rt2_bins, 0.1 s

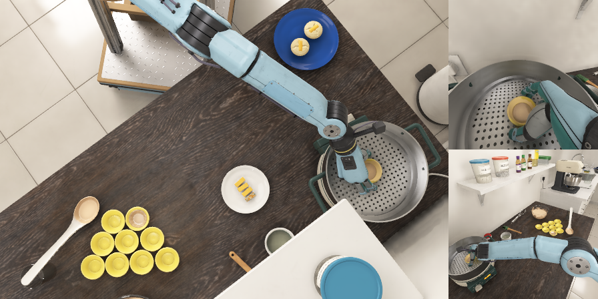R 697 762 114, -9 54 -83, 98 18 1, 76, tips 15 2 124, 24 96 126, 6 91 125, -10 41 63, -22 40 56. Camera 859 407 1434, -12 -4 -99, -14 99 -2

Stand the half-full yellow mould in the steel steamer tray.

0 128 128 131 128 128 128 43 128 126 128 128 129 128 128 130 128 128 128 128 128 128 128
